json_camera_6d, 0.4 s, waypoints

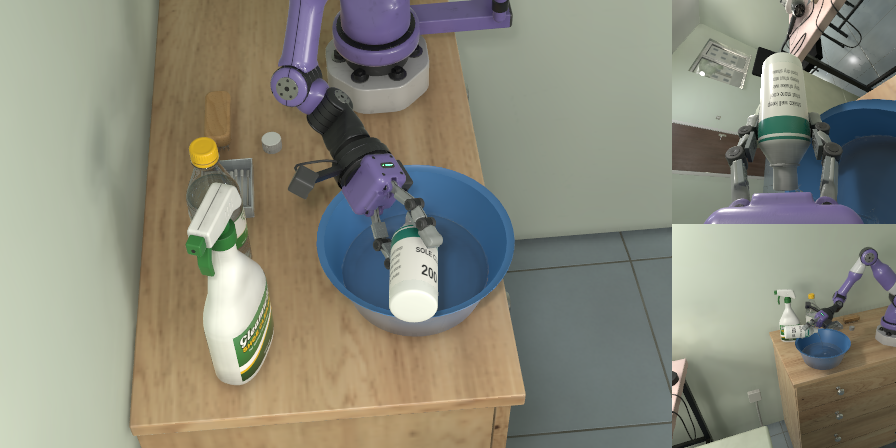R 86 32 1182, 45 78 -44, -45 62 64, 49. Camera 1085, -6 -64 -77
{"arm": {"position": [0.086, 0.032, 1.182], "rotation": [-0.773, 0.089, -0.628, -0.451, 0.620, 0.642], "gripper": 0.049}}

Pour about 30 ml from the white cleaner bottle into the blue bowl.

{"arm": {"position": [0.086, 0.033, 1.181], "rotation": [-0.773, 0.089, -0.628, -0.451, 0.620, 0.642], "gripper": 0.044}}
